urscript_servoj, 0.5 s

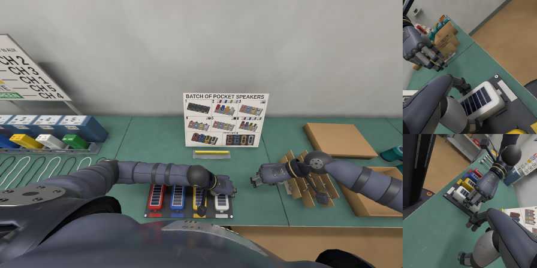R joints 54 70 -88 118 101 -48 -69, 329 -214 89, 0 0 -100, -19 98 0, 52, tips 15 13 124, 24 80 126, 6 80 126, -10 40 66, -21 39 60. L joints 29 28 -81 120 31 -58 4, 266 -49 39, 0 -1 -100, -17 99 -1, 52, tips 16 -12 124, 23 -78 125, 7 -78 125, -10 -43 56, -22 -41 51. Torso joints 760. Base. Camera 120 15 682, 57 11 -81, 20 -98 0
servoj([0.9506, 1.2287, -1.5379, 2.0529, 1.7636, -0.8403, -1.2127]) # right
rq_move(117) # right
set_thumb([0.015, 0.013, 0.124]) # right
set_index([0.024, 0.080, 0.126]) # right
set_middle([0.006, 0.080, 0.126]) # right
set_ring([-0.010, 0.040, 0.066]) # right
set_little([-0.021, 0.039, 0.060]) # right
servoj([0.5117, 0.4958, -1.4112, 2.0886, 0.5384, -1.0127, 0.0725]) # left
rq_move(118) # left
set_thumb([0.016, -0.012, 0.124]) # left
set_index([0.023, -0.078, 0.125]) # left
set_middle([0.007, -0.078, 0.125]) # left
set_ring([-0.010, -0.043, 0.056]) # left
set_little([-0.022, -0.041, 0.051]) # left
set_torso([0.760])
set_base([0.000, 0.000, 0.0000])

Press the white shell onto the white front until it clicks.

servoj([0.9529, 1.2288, -1.5363, 2.0524, 1.7670, -0.8440, -1.2128]) # right
rq_move(118) # right
set_index([0.024, 0.081, 0.126]) # right
set_middle([0.006, 0.081, 0.125]) # right
set_little([-0.021, 0.038, 0.059]) # right
servoj([0.5094, 0.4978, -1.4139, 2.0818, 0.5401, -1.0129, 0.0702]) # left
rq_move(157) # left
set_thumb([0.016, -0.031, 0.121]) # left
set_index([0.023, -0.069, 0.123]) # left
set_middle([0.006, -0.069, 0.123]) # left
set_little([-0.021, -0.041, 0.052]) # left
set_torso([0.759])
